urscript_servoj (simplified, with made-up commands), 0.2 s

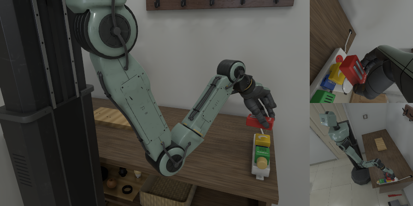R joints -53 16 122 -8 -90 -41, 461 425 958, 54 -11 -83, 20 98 1, 39, tips 18 27 148, 30 86 150, 8 86 150, -14 52 67. Torso joints 596. Base. Camera 388 -468 1347, -36 86 -36, 93 37 -3
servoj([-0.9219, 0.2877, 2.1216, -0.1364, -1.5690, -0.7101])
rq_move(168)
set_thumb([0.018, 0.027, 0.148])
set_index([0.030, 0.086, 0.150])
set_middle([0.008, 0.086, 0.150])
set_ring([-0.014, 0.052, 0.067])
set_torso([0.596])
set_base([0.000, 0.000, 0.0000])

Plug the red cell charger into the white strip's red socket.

servoj([-1.0006, 0.3231, 2.0637, -0.3159, -1.5845, -0.5441])
rq_move(201)
set_thumb([0.022, 0.070, 0.132])
set_index([0.028, 0.063, 0.143])
set_middle([0.007, 0.062, 0.141])
set_ring([-0.014, 0.052, 0.068])
set_base([0.000, 0.000, 0.0002])
